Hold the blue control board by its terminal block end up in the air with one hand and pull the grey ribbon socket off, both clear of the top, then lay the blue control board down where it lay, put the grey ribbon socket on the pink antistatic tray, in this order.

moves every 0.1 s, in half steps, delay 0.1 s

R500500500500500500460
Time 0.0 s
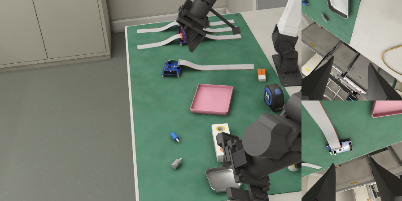C534 R519670576443582500490493401075 L526667419429564528507546412075

R499504503492512494460 L501496504493504498500
R494508508478532486468 L506492511479512495500
R488512515465552478500 L506488523470522492500
R479514524456568471500 L508480535461530490500
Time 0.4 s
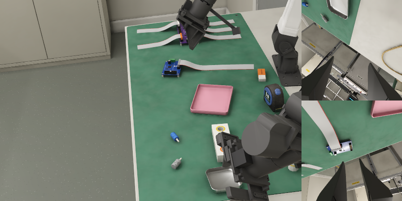C534 R519672577445584500483490402032 L526668421431566529504544410075

R471512531452580470500 L504476541455536492500
R469510532450584471500 L504478541452538491500
R471510531450586471500 L504482543454538490500
R473512533450588471500 L504486543454540490500
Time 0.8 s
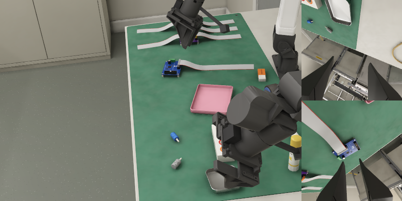C534 R514673582456590501451476416032 L526664430437572530486528405075

R471514533452588470500 L502486542454540490500
R469514534452590472500 L502484542453540493500
R469518534454590471500 L502480542454542495500
R469518534454590471500 L501478540454542497500
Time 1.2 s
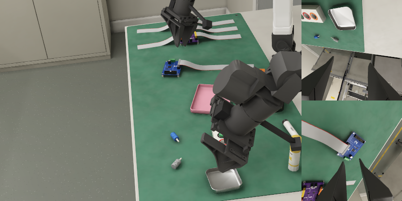C534 R510676588466594498422471444032 L526662438445579529467512406075

R469520534456590471500 L501476540454542497500
R468522535456590471500 L502476542455544499500
R469524534460586470500 L502478542455544499500
R473526531462580471500 L502478542456546501500
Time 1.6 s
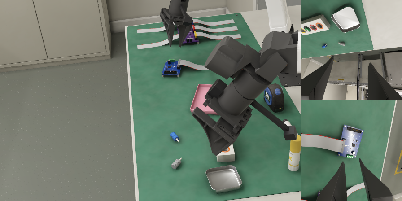C534 R505679594475597493405474480032 L526659446451583526449497414075

R477528525465572472500 L501478540456544501500
R483530519469562473500 L499478540458544502500
R489528512472552476500 L501480540460542501500
R492526507478540480500 L500482536465538502500
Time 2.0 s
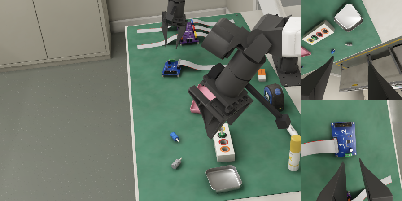C534 R503683597483598487402484510032 L526657453456587523433484428075

R495520504484530484500 L501484534469534502500
L500486532475530502500
R494506502 L498488524480522503500
L497490516
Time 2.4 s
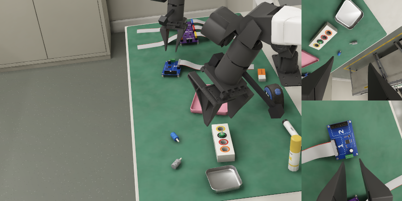C534 R503685598487598484402490520032 L526655459458588520424477439075

L496492506490508501500
hold
hold
R494512502497502497500
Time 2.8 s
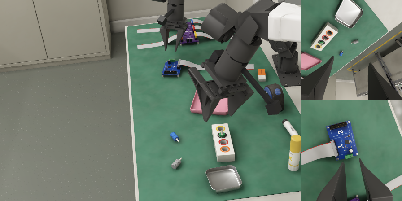C534 R503685598487598484403491522032 L526655460458589519421475443075

R495528498498498494500 L497494499
R494540496499494492500
R494550496499492490500
R493554498501490491500
R490550501504488492500
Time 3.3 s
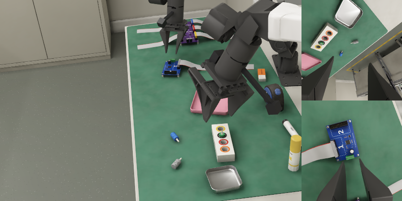C534 R503689597491598482402495521032 L526655460458589518421475443075

R489544504
R487536505505488496500
R487526506
hold
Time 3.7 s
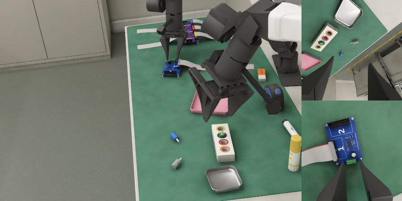C534 R504694596495598482402499518032 L526655460458589518421475443075

hold
R491514503
hold
R496512499503496497500
R504512494504494492500
R507512491503494490500
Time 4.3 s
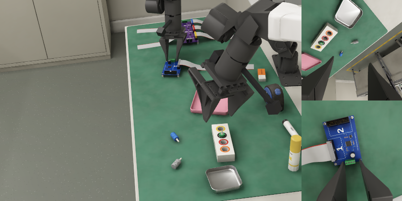C534 R503695597496598482401499517032 L526655460458589518421475443075

hold
hold
R505506490498496494494
R502502487496496495500
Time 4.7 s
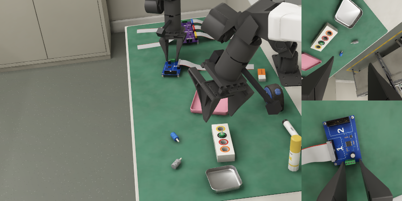C534 R503695596497599483401500516030 L526655460458589518421475443075

R500504487
R500506487494496496500
hold
hold
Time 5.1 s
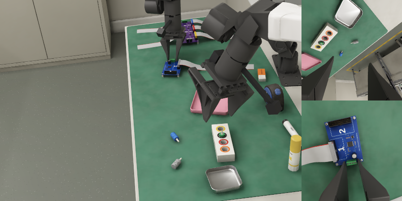C534 R504695596498598483401501515026 L526655460458589518421475443075

R499508490
hold
R499508490497496497474 L498494501494506502477
R499506492497498499500 L498494511483522506500
R500504494 L500492523472540510500
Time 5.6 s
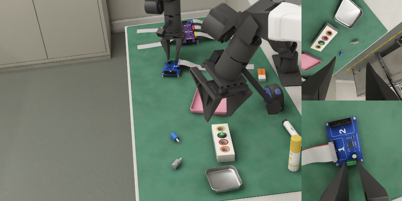C534 R504695596498598482401501515019 L526655460458589518421474444052

R501504496 L502490542460560514500
R501502497499500498500 L505488556453574518500
L505484564450582520500
R503494497 L507482568447586523500
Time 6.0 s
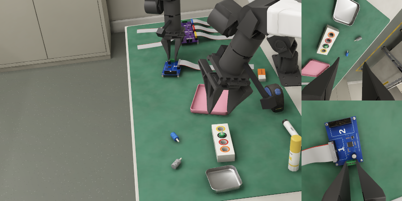C534 R504694596498598482401501515019 L528655466458589517412465467052

R507460489 L505480570445586525500
R511422477501498497500 L506478572445586525500
R520400449502496499500 L507478574444584528500
R526384417504494501500 L505476576442584529500
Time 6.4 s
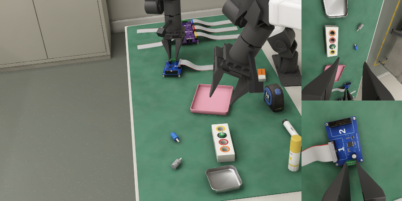C534 R505692594501598481401503515019 L531653478456588515412454513052

R531378388506490506500 L504476579443584530500
R536388367507490508500 L505478583441582531500
R543412356506490504500 L506478585439582532500
R547434355504492501500 L507478587438580534500
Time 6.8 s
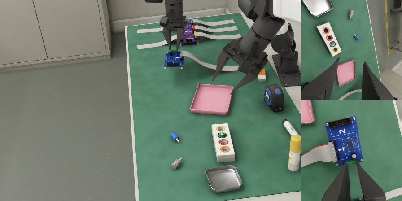C534 R507676579495599485400496507019 L533652489451586513430452552052

R544446358504492501500 L506478589436580535500
R541448361503492503500 L506478591434578536500
R536446360503492508500 L506476595433576538500
R532442362501492510500 L508476601433574538500
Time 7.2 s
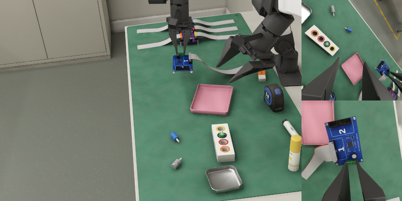C534 R511670559495599486400495499019 L536650501443582510458461582052

R527438366500494513500 L505478600435568538500
R524436373498494513500 L503480594438562536500
R519440390498496511500 L495484584442552533500
R514442406498496511500 L488488570447544531500
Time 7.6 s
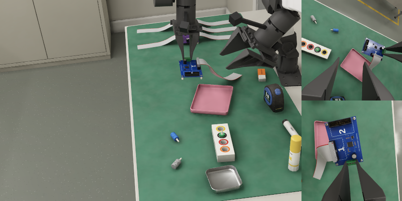C534 R515664540492599485401491492019 L537649514435575508488479597052

R507444423498496511500 L475496549455530524500
R506452439498496511500 L466502529462518519500
R505462458 L467504514
hold
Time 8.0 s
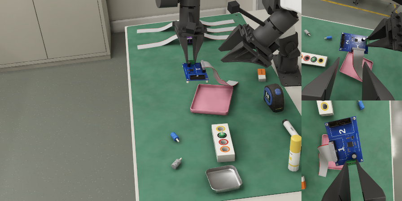C534 R516660530490598484401488488019 L535649520430571504500494600052

hold
hold
L479506505494496502500
L470518511497492499500
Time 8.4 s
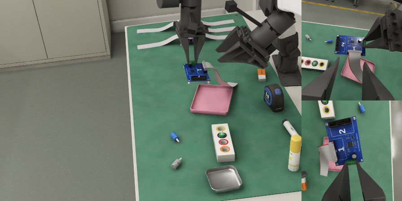C534 R517659530490598484401488488019 L533650520428570503501497600052

L460526514501488496500
L455534516502486493500
L457538515504484492500
L461536516507486491500
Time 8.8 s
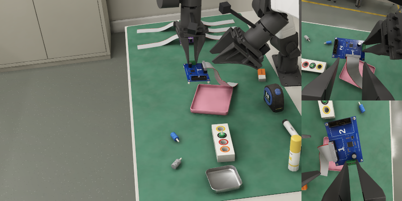C534 R517659530490598484401488488019 L528652522429570499496497600052

L467534516510486492500
L472532512510488492500
L476530510510490492500
L479526512511490494500
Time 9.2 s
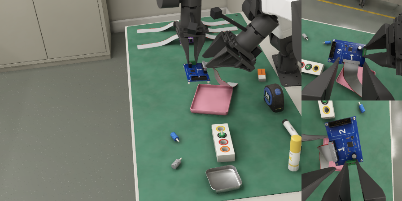C534 R517659530490598484401488488019 L524655522431572497491496600052

hold
hold
hold
hold
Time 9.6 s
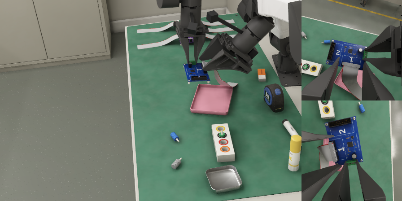C534 R517659530490598484401488488019 L523657522431573496489494599052

R499488498499500503500 L496506506502500499460
R502498499500500500500 L498502501500500500460
R502500499 L497502499500500500460
L497502499500500500490
L497502499500500500490
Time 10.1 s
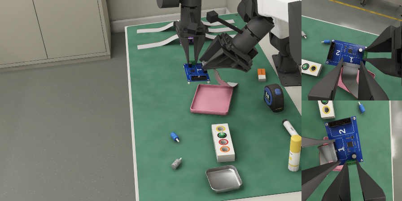C534 R517660530490598484401488488019 L523656522431573496489494599037

R502502499 L497498499503500501490
R498508507504500501500 L495484498513500506500
R494514513509502501500 L495468498527502512500
R493518515511502500500 L494460496539502514500
R493518515511502500500 L495452493543502513500
L494454496527500512500
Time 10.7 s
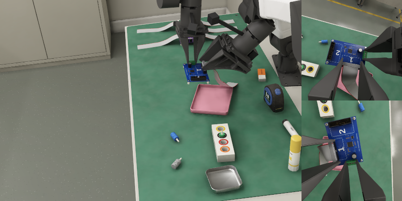C534 R516660530489598485401488489019 L523656522429571503490486599037

L494458500507496508500
R494516513508500499500 L494468502487494505500
R495514510506500500500 L494474502471494502500
L493478505462492500500
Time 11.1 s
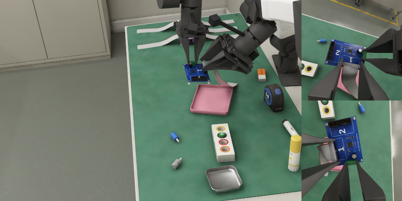C534 R517660530490598485401488489019 L523656522430572503490487599037

R494516513 L492478501459494504500
R491526522515502501500 L490460491470494512500
R484540533522504501500 L490432482485496524500
R477556548532506501500 L489400474504496537500
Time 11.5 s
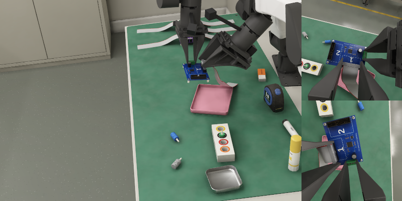C534 R516660531489598486401487489019 L523655523432573493488499599037

R470570566540508501500 L486370471518496545500
R469574568543508502500 L486364471521496548500
hold
L486362473
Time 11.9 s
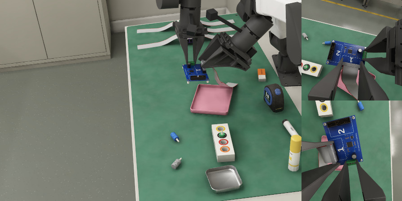C534 R515663533488599492401487489019 L522652523427568495488495599037

hold
hold
L496478495501498510500
hold
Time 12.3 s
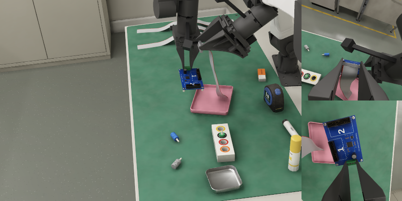C534 R513668538488599504401489490019 L521639520420560497487487598037

hold
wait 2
R494518525497500497500 L500494500501500504500
R491528548493500492500 L500496500501500502500
R490540580490502489500 L500498500
